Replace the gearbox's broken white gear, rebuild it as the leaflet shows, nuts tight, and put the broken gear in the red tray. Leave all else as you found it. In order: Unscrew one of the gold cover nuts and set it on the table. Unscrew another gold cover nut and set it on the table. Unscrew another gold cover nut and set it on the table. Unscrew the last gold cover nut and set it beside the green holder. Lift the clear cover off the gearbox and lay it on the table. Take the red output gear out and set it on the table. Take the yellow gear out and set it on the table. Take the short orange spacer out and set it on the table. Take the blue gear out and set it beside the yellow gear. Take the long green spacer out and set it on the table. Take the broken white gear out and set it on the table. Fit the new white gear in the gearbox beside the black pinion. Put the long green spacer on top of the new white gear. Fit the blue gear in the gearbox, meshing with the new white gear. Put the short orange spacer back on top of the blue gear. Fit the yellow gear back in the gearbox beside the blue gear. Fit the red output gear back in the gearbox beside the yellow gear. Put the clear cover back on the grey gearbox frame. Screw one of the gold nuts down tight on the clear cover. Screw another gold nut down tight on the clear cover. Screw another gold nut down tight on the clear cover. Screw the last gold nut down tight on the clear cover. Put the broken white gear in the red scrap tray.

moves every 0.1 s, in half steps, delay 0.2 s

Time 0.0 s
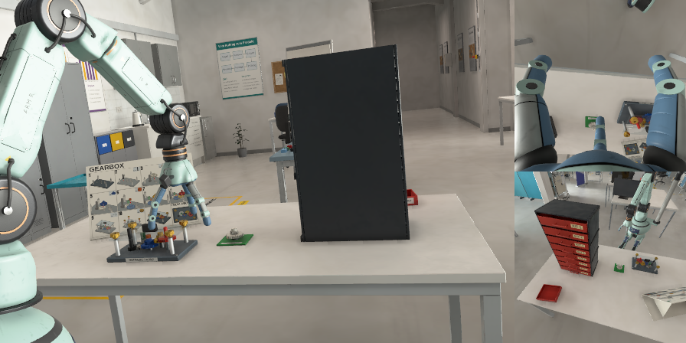C509 R445571541500600500422500563142t500418647i571541647m429541647e405452487

hold
B503502500
B511508500
B522515500
B532522500
B540527500
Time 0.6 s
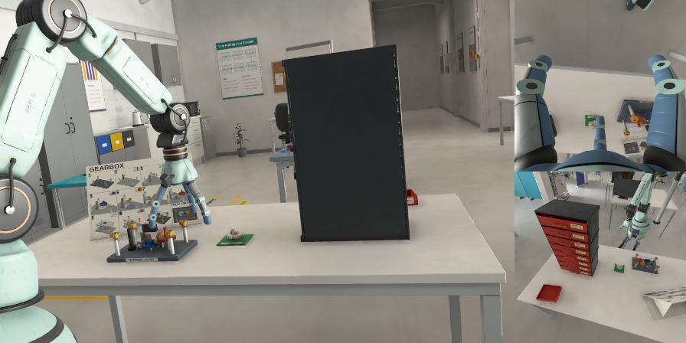C509 R445571546500600501422499563142t500418647i571541647m429541647e406452492

B544531500
B545532500
B545531500
B541528500
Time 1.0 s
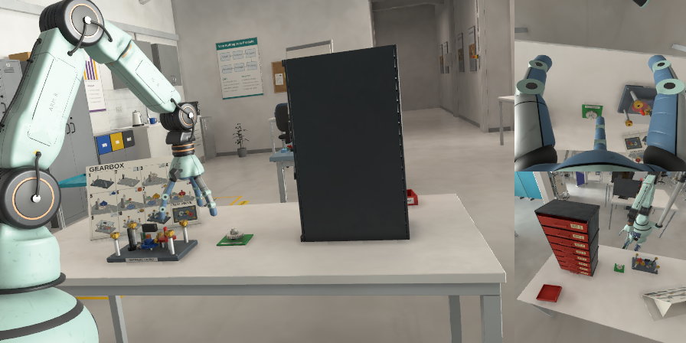C509 R447571566500600501422500563142t500418647i571541647m429541647e407452509

B535524500
B526518500
B516511500
hold
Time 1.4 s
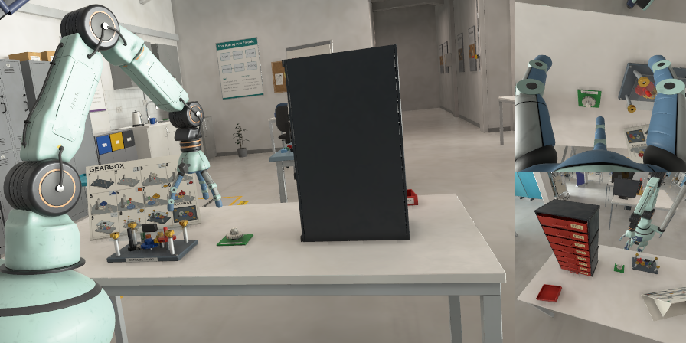C509 R449571587500600500422500563142t500418647i571541647m429541647e409452531

hold
hold
hold
hold
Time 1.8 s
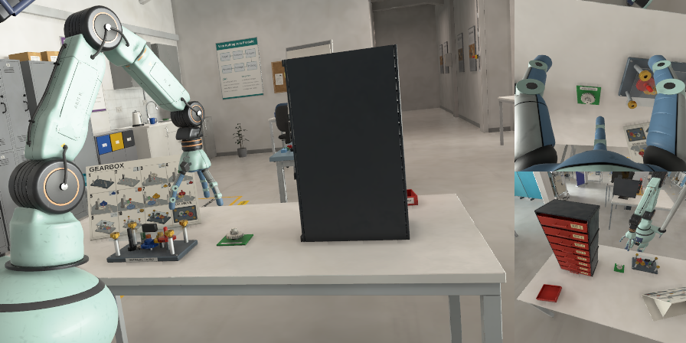C509 R449571590500600501422500563142t500418647i571541647m429541647e409452536

hold
hold
R491500505500538500500t500507500i494497500m506497500
R481500511500576500500t500512500i490494500m510494500
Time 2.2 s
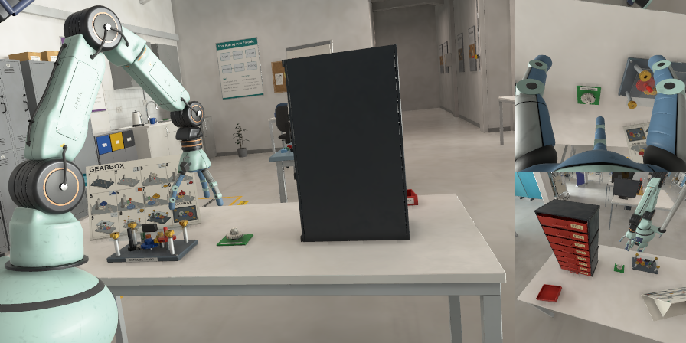C509 R449571590500600500422500563142t500418647i571541647m429541647e409452536

R475500512499594498500t500511500i490494500m510494500
R473500513500602500500t500509499i491495499m509495499
R471500514500606500500t500506500i491495500m509495500
R471500514500606500500t500505500i490495500m510495500
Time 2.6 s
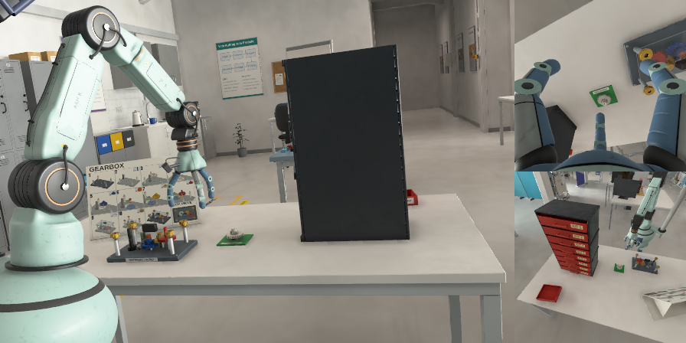C509 R444571592501600500469500595123t500430647i560534647m440535647e408452536

R474500515500608500500t500505500i490494500m510494500
R474500515502606499500t500507500i490494500m510494500
R473500513502606499500t500508500i490494500m510494500
R473500513501606502500t500508500i490494500m510494500
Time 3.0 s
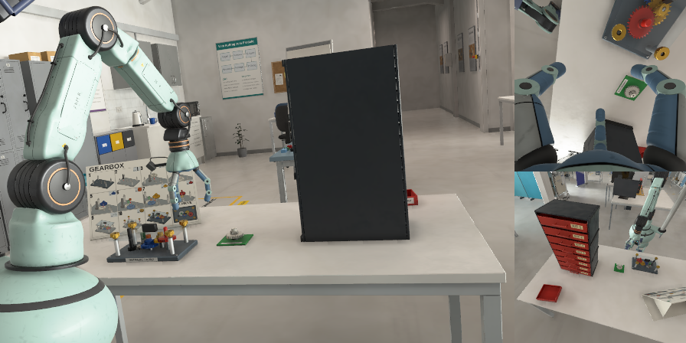C509 R438571595500600500548500588100t500438647i548528647m452528647e406452537

R473500513501606502500t500508500i490494500m510494500
R471502514500606500500t500509500i490494500m510494500
R473502513502606499500t500509500i489494500m511494500
R473502513502608499500t500511500i489494500m511494500
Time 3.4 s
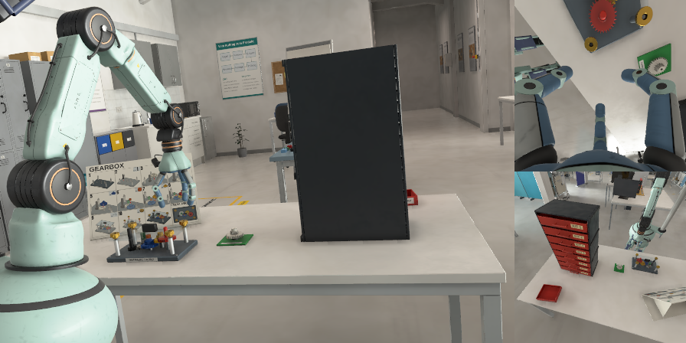C509 R431571598500600500599500516071t500450647i535520647m465520647e404452538

R473502513500606500500t500512500i495497500m505497500
R473504513500606500500t500512500i496498500m504498500
R474508515500606500500t500509500i499499500m501499500
R476510514502606499500t500508497i486492495m514492495
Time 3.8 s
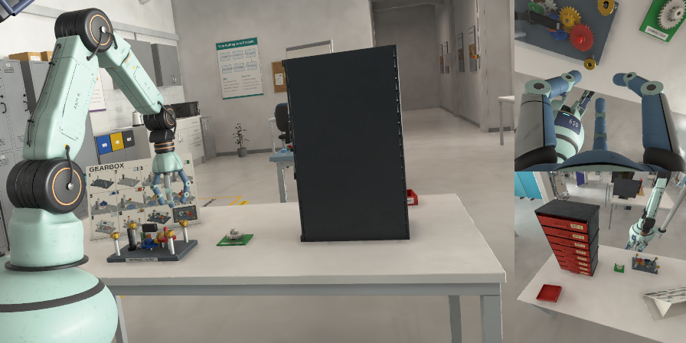C509 R425572601500600500579499439048t500464647i526515647m474515647e403452540

R479514512502604499500t500505500i499499500m501499500
R482518508500596500500t500511497i488493495m512493495
R489514504500568500500t500501501i506503502m494503502
R497506502502534499500t500498501
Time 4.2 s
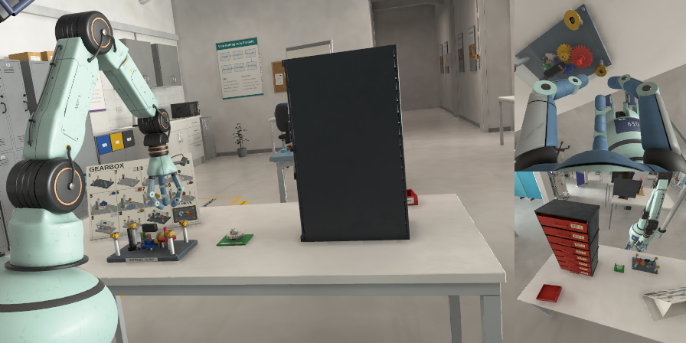C509 R420575604500600499513499401030t500474645i519511645m481511645e402453543

R500502500
R500502500501502502500
Ri501501500m499501500
R500500500500500500500
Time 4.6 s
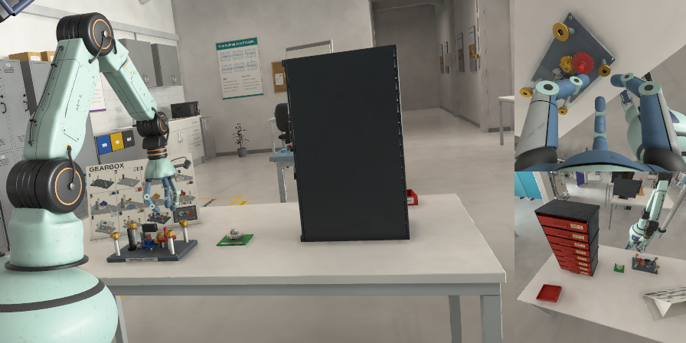C509 R420576604500600500498500400039t500472646i524513647m476513647e402454543

hold
hold
R501508490
R502520483
R502536487
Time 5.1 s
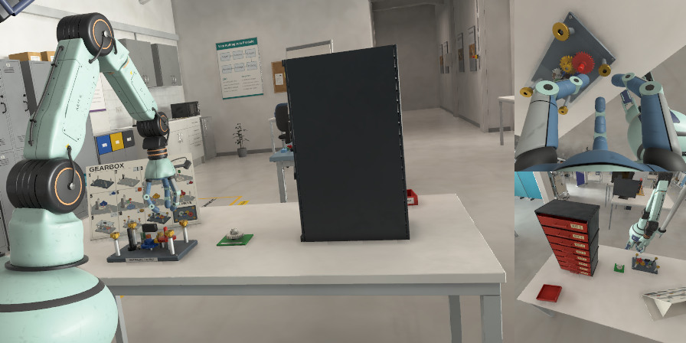C509 R420577603500600500498500400040t500472646i524514647m476514647e402454543

R502550496
R500558500
R500556500
R500544500
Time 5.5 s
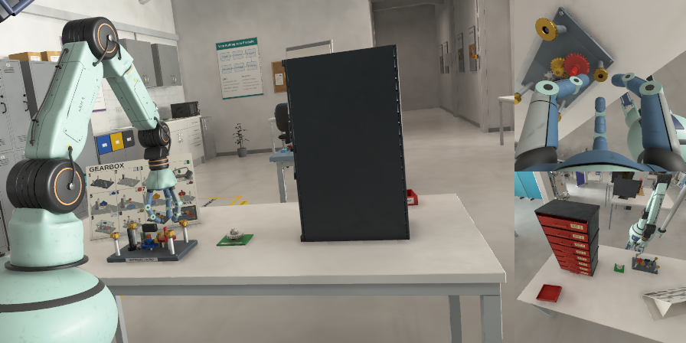C509 R420587602500600500498500400040t500472646i524514647m476514647e405457548

R500530500
R500518500
hold
R500502500
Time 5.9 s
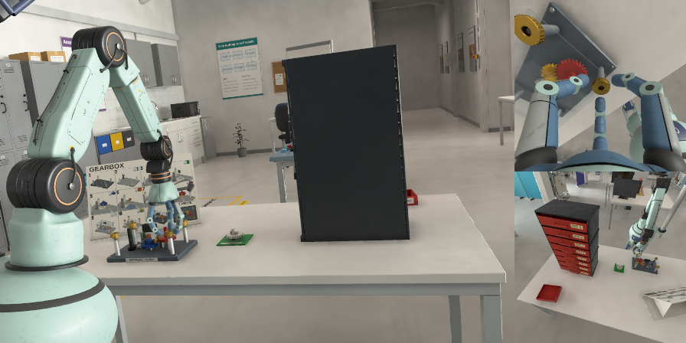C509 R420594602500600500498500400040t500472646i524514647m476514647e406461553

R500502500
hold
hold
hold
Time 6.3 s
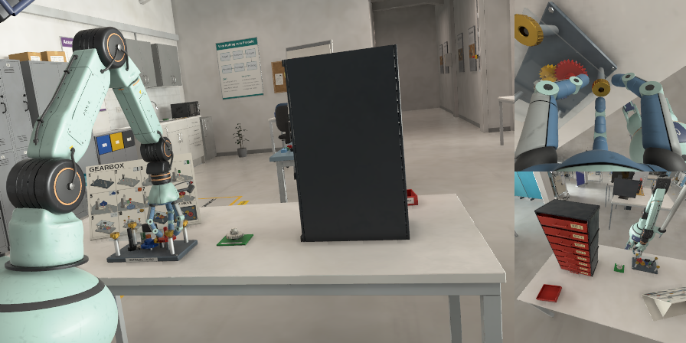C509 R420594602500600500498500400040t500472646i524514647m476514647e406461553

Rt500505500i496498500m504498500
hold
Rt500505500i496498500m504498500
Rt500505500i496497500m504497500
Rt500504500i496497500m504497500
Rt500503499i496498498m504498498
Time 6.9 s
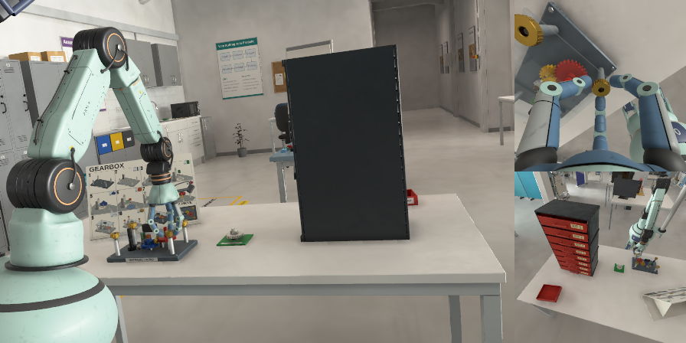C509 R420594602500600500498500400031t500477646i521512647m479512647e406461553

Rt500509496i487493494m513493494
Rt500516492i479488488m521488488
R500500500500478500500t500519489i474485483m525486483
R500498500500440500500t500519490m525486483
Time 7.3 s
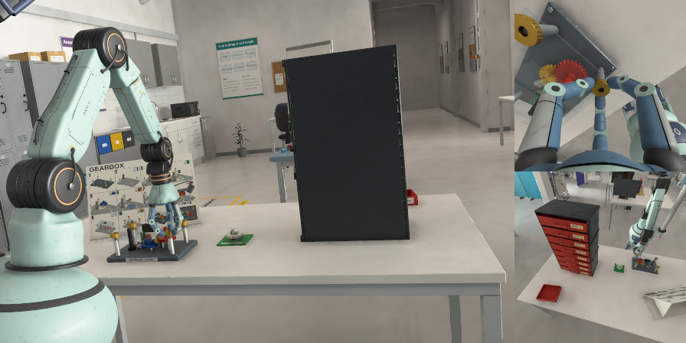C509 R420595602500600500498500400021t500483645i517510646m484509646e406461553

R500498500498414501500t500518490m525488484
R500498500498406501500
R502498499500404500500m526489484
R502498499500404500500
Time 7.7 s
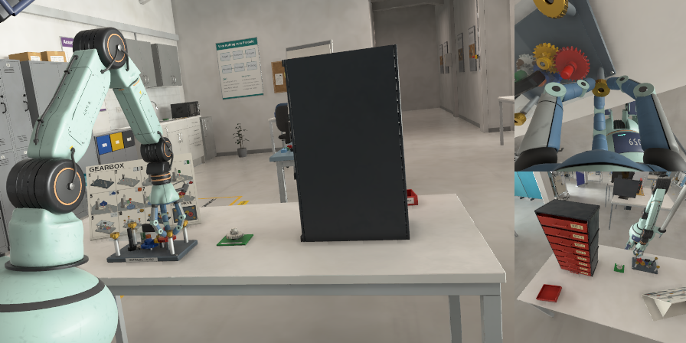C509 R420595602500600499544499410020t500483645i516510646m483508645e406461553

R503498501500404500500
R503498501501404502500
R503498501501404502500
R501498502500404500500
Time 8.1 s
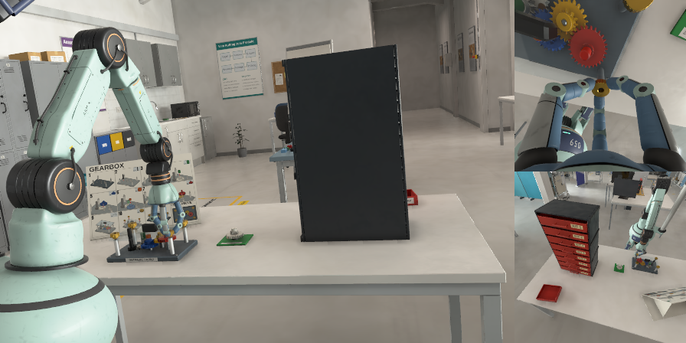C509 R420595602500600500593499463020t500483645i516510646m483508645e406461553

R501498502500404500500
R502498503500406500500i476484483m526490484
R502498503500404500500
R502498503500404500500
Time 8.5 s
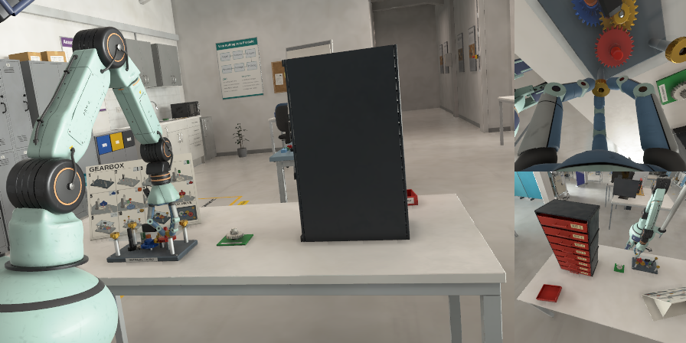C509 R420595601500600500590500543020t500483645i516509645m484508645e406461553

R502498503498404501500
R502498503498406501500t500519490i475484483m527490484
R502498503500428500500
R499498503502466499500
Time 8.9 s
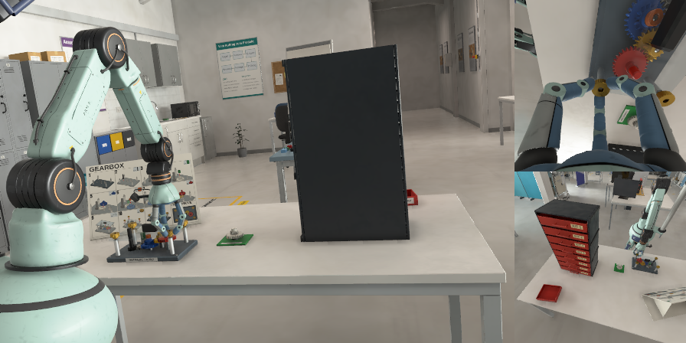C509 R421595601500600499546501589020t500483645i516509645m484508645e407461553

R499498503500490500500
Rt500518490i475486484m525490485
Ri476487484m524491485
hold
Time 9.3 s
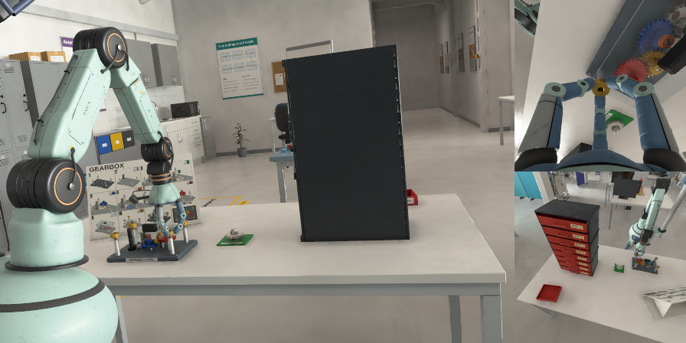C509 R421595601500600499522501597020t500483645i517508646m485508645e407461553

Rt500509496i487493494m513495494
Rt500499500i500499500m500499500
Rt500498500i502501500m498501500
Rt500497500i503502500m497502500
Rt500495500i505504500m495504500
Rt500494500m495505500
Rm496503501
Rt500498501i501502501
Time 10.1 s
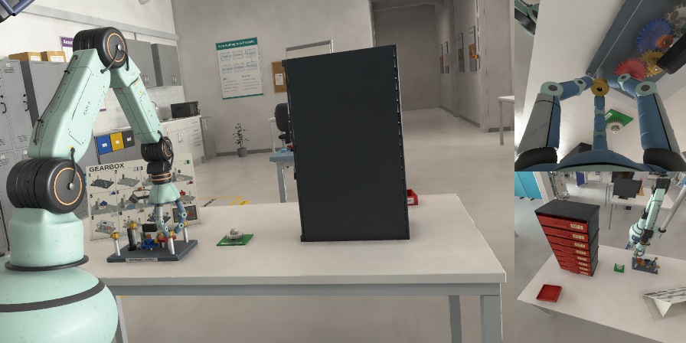C509 R421594602500600500523500597031t500477646i521511646m480511646e406461553

R500500500500526500500
R500500500502570499500i500501500
R500500500502598499500
R500500500500608500500
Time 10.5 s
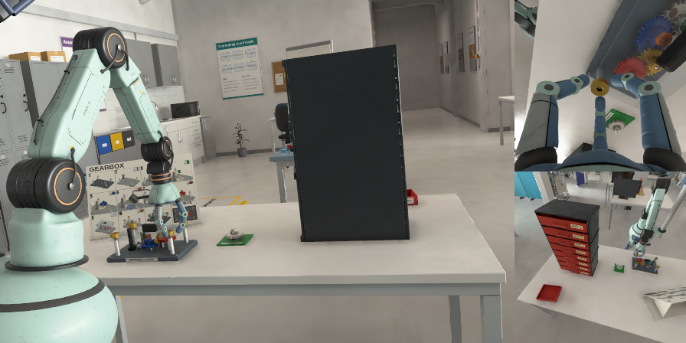C509 R421594602500600500531500595038t500473647i523513647m477513647e406461553

R500500500500610500500
R500500500500610500500
R500500500500610500500
R500500500502610499500
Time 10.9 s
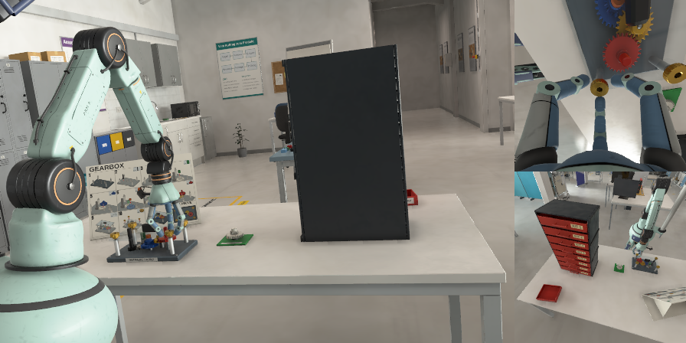C509 R421594602500600500593500536038t500473647i523513646m477513647e406461553

R500500500501608497500
R500500500500608500500
R500500500500610500500
R500500500500610500500
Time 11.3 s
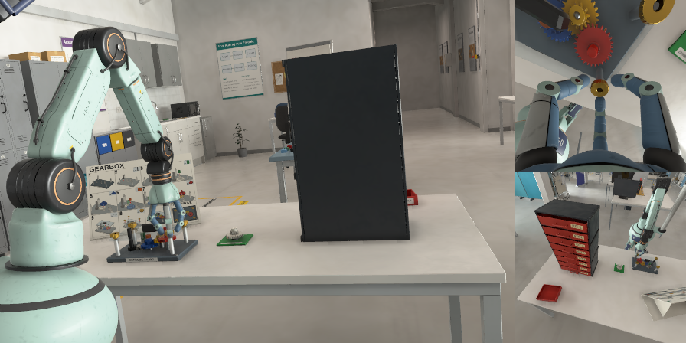C509 R421594602500600500593500464038t500473647i523513646m477513647e406461553

R500500500500608500500
R500500500499608498500
R500500500499584498500
R500500500502540499500
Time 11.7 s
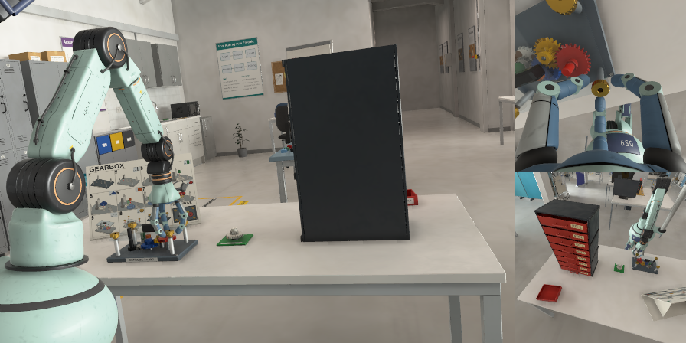C509 R421594602500600500536500407038t500473647i523513646m477513647e407461553

hold
R500500500500500500500
hold
Rt500506500i496498500m505498500
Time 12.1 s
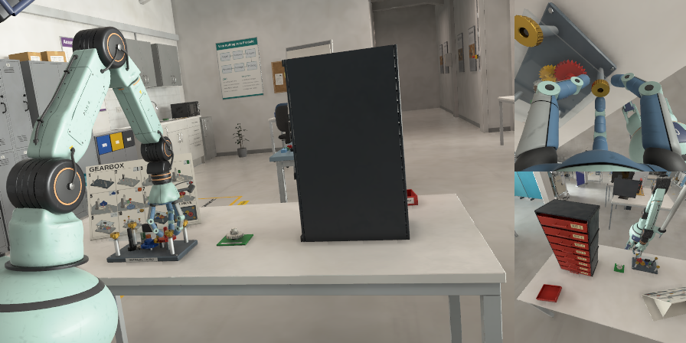C509 R421594602500600500498500400038t500473647i523513646m477513647e406461553

hold
Rt500506500i496498500m505497500
Ri496498500m504497500
Rt500502499i498499499m503498499
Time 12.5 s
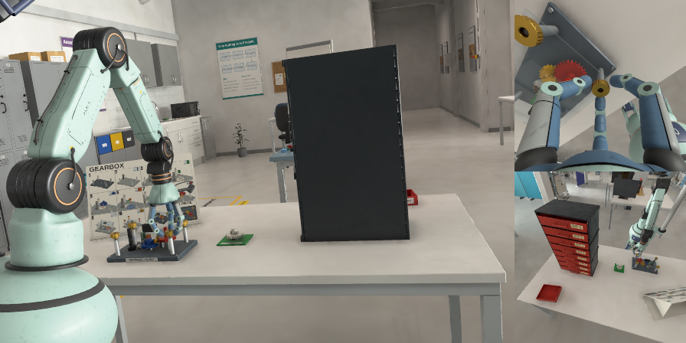C509 R421594602500600500498500400031t500478647i521512646m480512647e406461553

Rt500506497i493496497m508495496
R500500500500474500500t500510495i488493494m513492493
R500500500500426500500t500508496i491494495m511493494
R500498500500394500500t500508496i490493494m513493493
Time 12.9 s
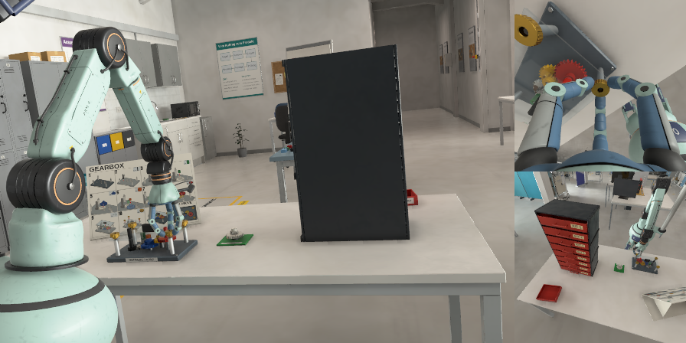C509 R421594602500600500498500400024t500481646i518510646m482510647e406461553

R500498500500384500500t500509496i490493494m514493493
R500498500500384500500t500511495i488492493m516493492
R500498500498384501500t500512494i487491492m518492490
R500498500498384501500t500513494i486490492m518491490
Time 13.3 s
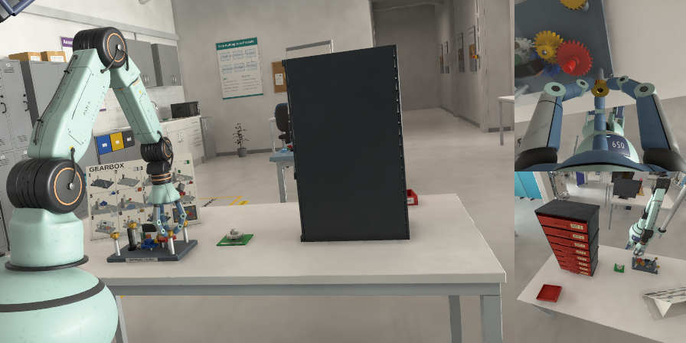C509 R421594602500600500571500430022t500482645i516510645m483509646e406461553

R502498499500382500500
R502498499501382502500
R500498500498384501500
R501498502498384501500
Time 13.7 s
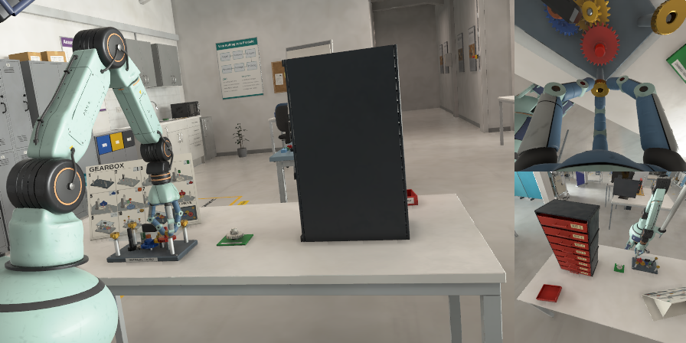C509 R420594602500600500599500512021t500482646i516509645m483509646e406461553

R501498502500382500500
R503498501500384500500
R501498502500384500500
R501498502500384500500
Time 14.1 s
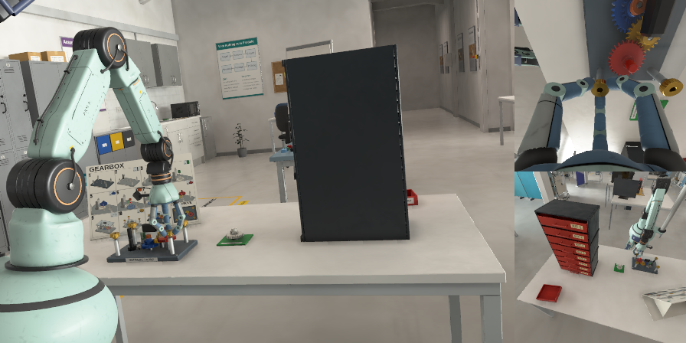C509 R420594602500600500562500578021t500482646i516509645m484509646e406461553

R501498502498382501500
R501498502498384501500
R501498502501384502500
R500498500501384502500
